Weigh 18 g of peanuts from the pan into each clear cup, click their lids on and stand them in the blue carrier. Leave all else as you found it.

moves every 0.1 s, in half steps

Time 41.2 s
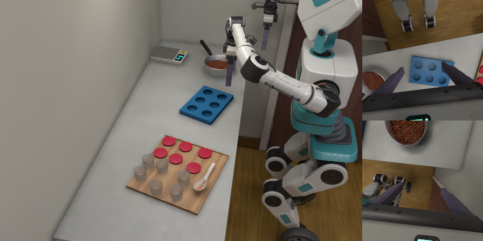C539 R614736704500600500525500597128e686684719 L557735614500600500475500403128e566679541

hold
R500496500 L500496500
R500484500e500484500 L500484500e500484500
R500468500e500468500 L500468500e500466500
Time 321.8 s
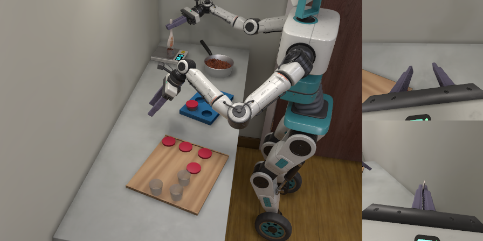C539 R481721720416526453451501587003e596712705 L465749572442582501502500600067e553716518

hold
hold
R503494495503500503500
R507484488508500506500
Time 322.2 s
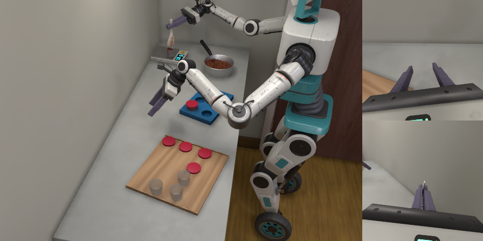C539 R481720720415526454452498587003e596713705 L465749572442582501502500600067e553716518

R517472474515498508500
R533466463518496511500e507552460
R561476447514490513500
R587492433511484509500
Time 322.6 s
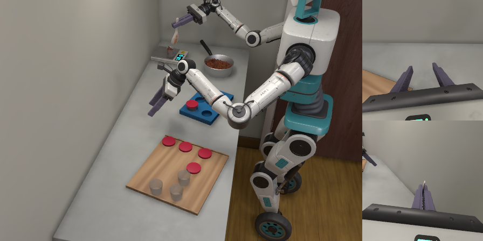C539 R489715712415525454450486585003e598725696 L465750572442582501502500600067e553716518

R600502427509480508500
R601504425507476508500e539560464
R601506427506476507500e537552464
R602508429506478507500e540548467
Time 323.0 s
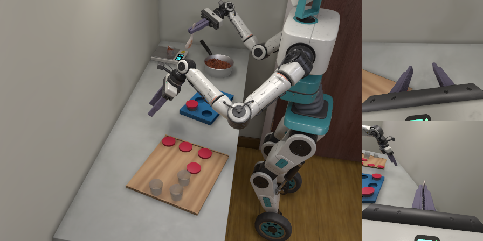C539 R511715696421524444439477576003e608740688 L465749572442582501502500600067e553716518

R603508430506478507500e550548477
R603506430507478508500e570550505
R603508432507478508500e586548523
R603508432506476507500e588538522
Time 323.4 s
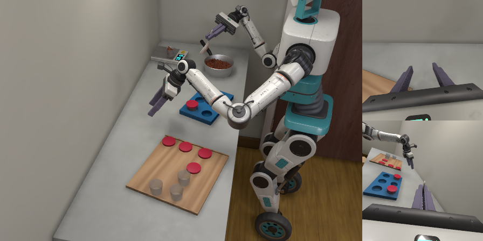C539 R536717680429523433430468564003e623751687 L465749572442582501502500600067e553716518

R603508432506476507500e588530522
R601508433506478507500e582526511
R595508439506480507500e568522499
R584506446506482507500e569514509
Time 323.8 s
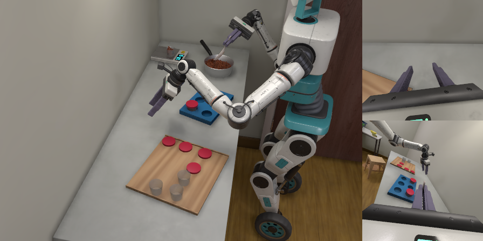C539 R557719666438524425423462551003e640757688 L465750572442582501502500600067e553716518

R560506464503486503500e554506513
R538504479501490502500
R516502491
hold
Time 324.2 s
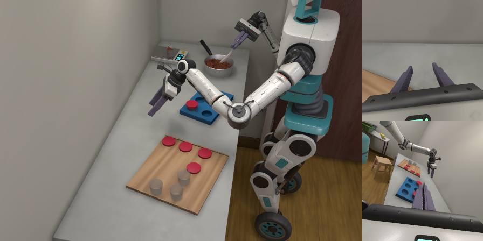C539 R564719661442523422421460546003e649758689 L465749572442582501502500600067e553716518

hold
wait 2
B500500497
B500500488
R500500500 B500500476
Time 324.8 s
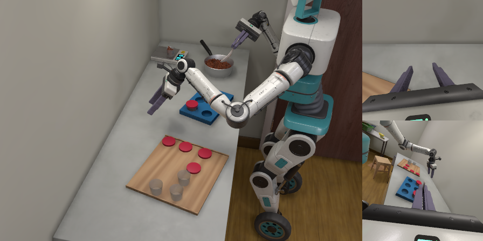C539 R565719662441523423421460547003e650758689 L465750574442582502503500600067e551716519

L501500504 B500500463
R501500502 B500500452
L499500502 B500500442
L499500502 B500500435
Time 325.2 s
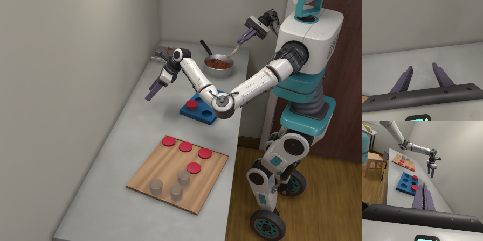C539 R575719675429523433431460560003e661758688 L462750605444582511520500598067e540716534

B500500429
R502500499 B500500426
L500498500 B500500425
B500500426
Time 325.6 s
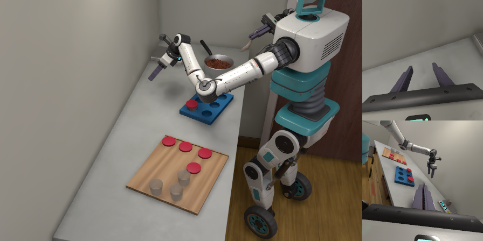C539 R593719690416523451446460574003e679758683 L466749647448582523541500591067e526716560

B500500430
B500500436
B500500444
L499500498 B500500454
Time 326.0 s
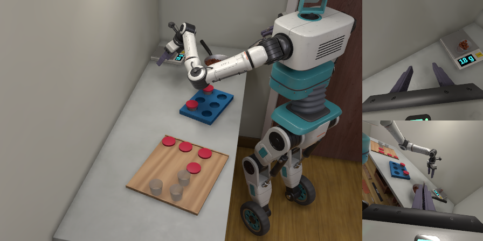C539 R609719698408523468461460583003e693758675 L476749681453582533558500582067e519716585

B500500465
L499500498 B500500477
R498500501 L499500498 B500500489
R496500499 L497500497
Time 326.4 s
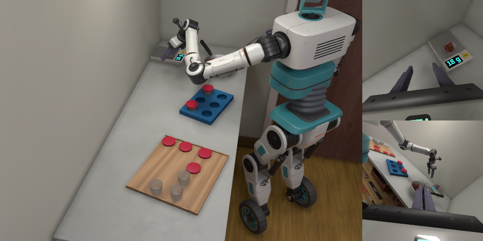C539 R614719701406523473466460585003e698758671 L481749690455582536562500578067e517716595

R498500499
hold
hold
L502498514500502500500
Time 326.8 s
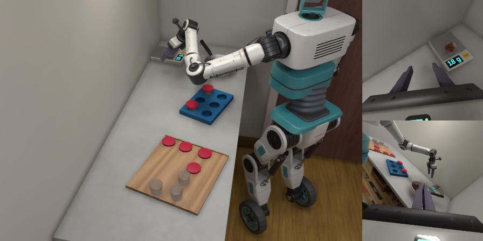C539 R614719700407523473466460585003e698758671 L480749690455582536562500578067e517716594

L501496531500506500500
L503494560500512500500
L506492584500516500500
L507490602500518500500
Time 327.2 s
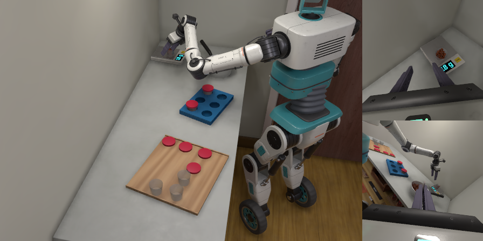C539 R614720700407523473466460585003e698758671 L481748705459582540570500572067e518715605

L509488608500520500500
L508488606502520499500
L507490594502516501500
L505492567501512502500
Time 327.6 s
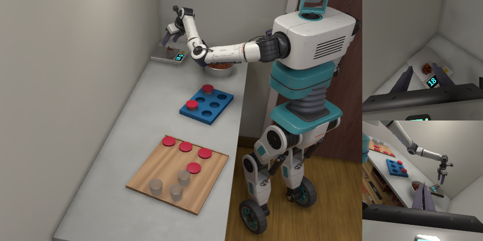C539 R614720700407524473466460585003e698758671 L483746725464582544578500563067e524711624

L504494541501508502500
L501498518502504499500
L500500506
hold
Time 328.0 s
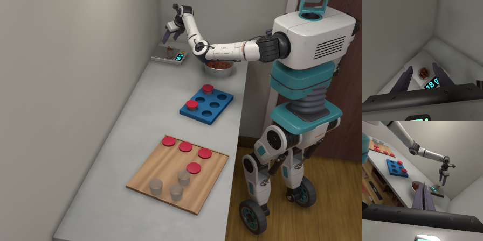C539 R614720700407523473466460585003e698758671 L483745730466582546580500560067e526708629

hold
L500508500
L499518498
L499532498
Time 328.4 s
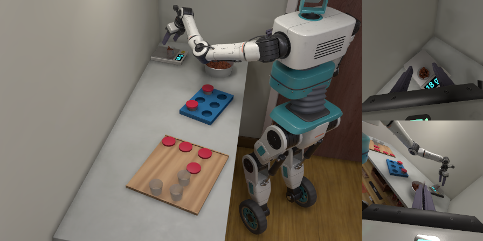C539 R614720700407523473466460585003e698758671 L483748730466582546580500560067e526709629

L499544498
L500552500501500502500
L500548500
L499536498
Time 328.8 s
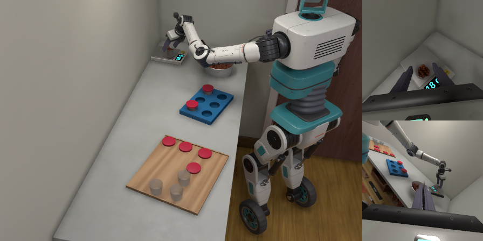C539 R614720700407523473466460585003e698758671 L483758730465582546580500560067e527713627

L499522498
L500512500
hold
hold
L500498500500500500482
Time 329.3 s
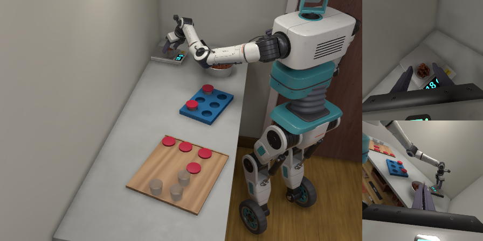C539 R614720700407523473466460585003e698758671 L483761730465582546580500560067e527715627

hold
hold
hold
hold
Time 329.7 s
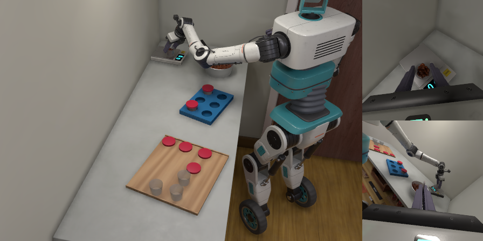C539 R614720700407523473466460585003e698758671 L483760730465582546580500560051e527715627

hold
L500488500
L504474499
L513458496500502500500
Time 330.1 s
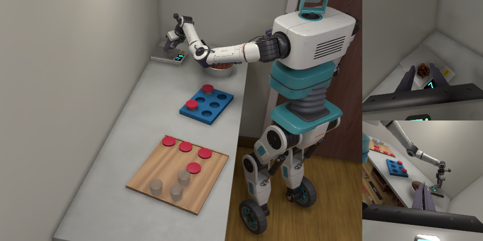C539 R614720700407523473466460585003e698758671 L483758730465582546580500560051e527714627

L529450492
L549460488500504500500
L560478485500506500500
L552492487499506498500
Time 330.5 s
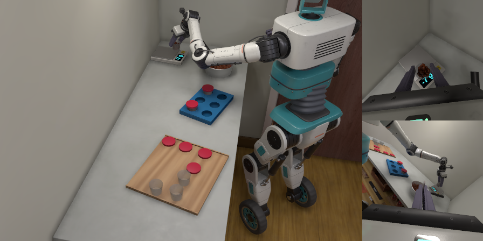C539 R614720700407523473466460585003e698758671 L493749727467581548582500557051e525714623

L535498490
L517502495
hold
hold
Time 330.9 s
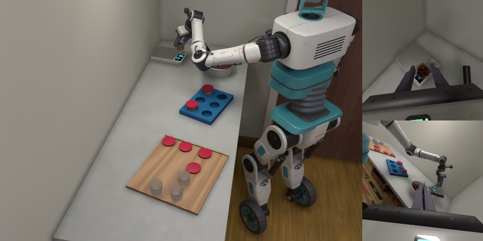C539 R614719700407523473466460585003e698758671 L498749726468582548583500556051e524715622

hold
B500500501
B500500506
B500500516
B500500528
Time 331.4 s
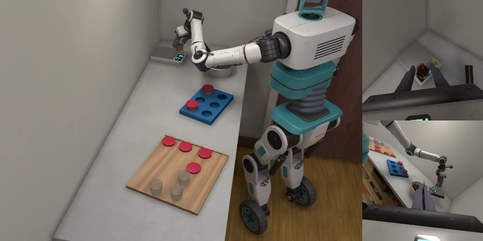C539 R612720700407523471464460584003e696758672 L495749723467582547582500558051e524715619

R498500499 L499500498 B500500539
L499500496 B500500548
B500500557
L498500499 B500500564
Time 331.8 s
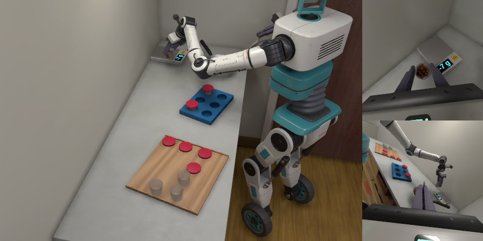C539 R601720695411523460454460579003e686758679 L482749704461582543574500567051e524715601

B500500570
B500500574
R499500498 B500500576
B500500577
